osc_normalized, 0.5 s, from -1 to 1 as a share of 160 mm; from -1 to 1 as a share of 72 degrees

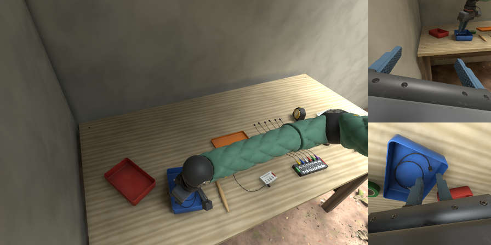R 632 -467 75, 22 -12 -97, 48 88 0, 27. L 575 60 157, 53 -84 -7, -82 -49 -30, 110. Camera 575 -91 778, 12 -73 -68, -98 -19 4

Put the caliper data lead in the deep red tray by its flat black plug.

[0.048, -0.019, -0.233, 0.028, 0.072, 0.087, 0.65, 0.000, 0.001, 0.000, 0.000, 0.000, 0.000, -1.00]
